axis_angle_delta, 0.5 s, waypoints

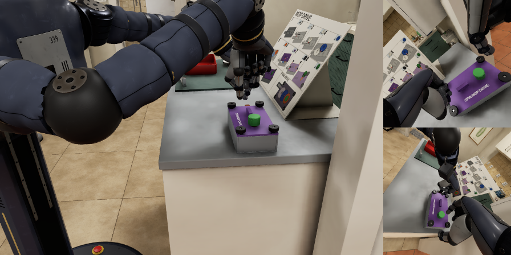R 523 132 1053, 0 -1 -100, 1 100 -1, 29, tips 15 16 124, 15 78 125, 6 43 74, -10 40 66, -21 39 60. L 496 283 977, 0 0 -100, -94 -33 0, 0, tips 21 -44 80, 17 -48 125, 6 -44 74, -10 -40 66, -22 -39 59. Base. Camera 655 -510 1286, -33 83 -45, 93 35 -4

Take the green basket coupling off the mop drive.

right position: 1.1 5.3 -5.9; rotation: 0.03 -0.05 1.00 8.9; gripper: 3.0; thumb: 0.0 0.0 0.0; index: 0.0 0.0 0.0; middle: 0.0 0.1 0.0; ring: -0.1 0.0 0.0; little: 0.1 0.0 -0.1
left position: 0.0 0.0 0.0; thumb: 0.0 0.0 0.0; index: 0.0 0.0 0.0; middle: 0.0 0.0 0.0; ring: 0.0 0.1 0.0; little: 0.1 0.0 0.0
base: 0.0 0.0 0.0
